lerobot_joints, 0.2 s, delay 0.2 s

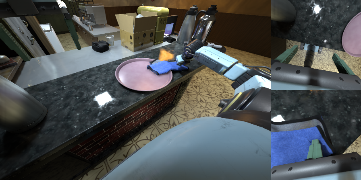R joints -4 73 12 87 -131 69 21, 417 -700 1029, 40 -43 -81, -45 -86 24, 0. L joints 126 7 -97 74 -55 98 -113, 422 -10 1298, 0 0 -100, 0 -100 0, 110. Torso joints 364. Camera 87 -46 1398, 58 -40 -71, -57 -82 0
{"right_j1.pos": -4.4, "right_j2.pos": 73.4, "right_j3.pos": 11.8, "right_j4.pos": 87.0, "right_j5.pos": -131.4, "right_j6.pos": 69.2, "right_j7.pos": 20.5, "right_grip.pos": 0, "left_j1.pos": 126.0, "left_j2.pos": 6.9, "left_j3.pos": -97.3, "left_j4.pos": 73.5, "left_j5.pos": -54.9, "left_j6.pos": 97.7, "left_j7.pos": -113.3, "left_grip.pos": 100, "t1.pos": 363.6}

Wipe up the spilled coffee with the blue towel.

{"right_j1.pos": -9.5, "right_j2.pos": 73.4, "right_j3.pos": 17.7, "right_j4.pos": 82.9, "right_j5.pos": -128.9, "right_j6.pos": 67.1, "right_j7.pos": 15.1, "right_grip.pos": 0, "left_j1.pos": 126.0, "left_j2.pos": 6.7, "left_j3.pos": -97.3, "left_j4.pos": 73.1, "left_j5.pos": -54.9, "left_j6.pos": 97.8, "left_j7.pos": -113.4, "left_grip.pos": 100, "t1.pos": 363.4}
